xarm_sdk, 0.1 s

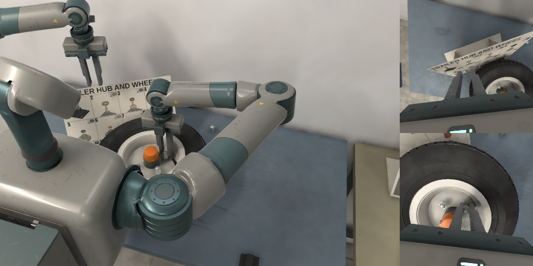R 462 -71 158, 0 0 -100, 6 -100 0, 18. L 560 220 322, 0 0 -100, 34 -94 0, 27. Base. Camera -279 -412 1086, 67 20 -72, 29 -96 1
right.set_servo_cartesian([462.4, -71.4, 157.9, 179.9, -0.1, 3.3])
right.set_gripper_position(120)
left.set_servo_cartesian([560.2, 220.2, 322.5, -179.9, -0.1, 20.0])
left.set_gripper_position(177)
base.move(0.0, 0.0, 0.0)

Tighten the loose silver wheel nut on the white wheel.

right.set_servo_cartesian([461.0, -76.5, 158.1, 179.8, -0.1, -32.3])
right.set_gripper_position(1)
left.set_servo_cartesian([560.1, 220.1, 322.6, -179.8, -0.1, 20.0])
base.move(-0.2, 0.0, 0.0)
